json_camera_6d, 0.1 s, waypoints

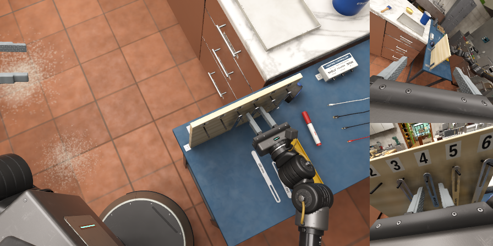R 214 -26 945, -42 -77 48, 90 -42 12, 34. L -388 -146 743, 90 -8 42, 35 70 -62, 110. Base. Camera 1122, 0 -26 -96
{"right": {"position": [0.214, -0.026, 0.945], "rotation": [-0.111, -0.480, -0.870, 0.899, -0.422, 0.117], "gripper": 0.034}, "left": {"position": [-0.388, -0.146, 0.743], "rotation": [0.248, -0.705, -0.664, 0.351, 0.704, -0.617], "gripper": 0.110}, "base": [0.000, 0.000, 0.000]}

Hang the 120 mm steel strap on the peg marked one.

{"right": {"position": [0.212, -0.028, 0.948], "rotation": [-0.110, -0.481, -0.869, 0.905, -0.411, 0.113], "gripper": 0.034}, "left": {"position": [-0.388, -0.146, 0.744], "rotation": [0.248, -0.705, -0.664, 0.351, 0.705, -0.617], "gripper": 0.110}, "base": [0.000, 0.000, 0.001]}
